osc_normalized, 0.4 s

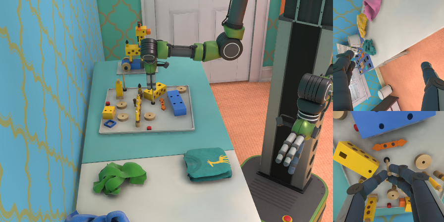R 292 -557 105, 1 0 -100, 77 63 1, 0, tips 0 -9 145, 12 9 147, -12 5 145. L 600 221 247, 75 0 -66, -66 0 -75, 126, tips 0 75 145, 12 -74 147, -12 -74 147. Base. Camera 1478 479 1029, -65 -52 -56, -61 79 -4

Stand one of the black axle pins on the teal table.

[-0.003, -0.001, 0.161, 0.000, 0.000, 0.000, 1.00, 0.000, 0.000, 0.000, 0.000, 0.000, 0.000, 0.000, 0.000, 0.000, 0.000, 0.000, 0.000, 0.000, 0.000, 0.000, -1.00, 0.000, 0.000, 0.000, 0.000, 0.000, 0.000, 0.000, 0.000, 0.000, 0.000, 0.000, 0.000]
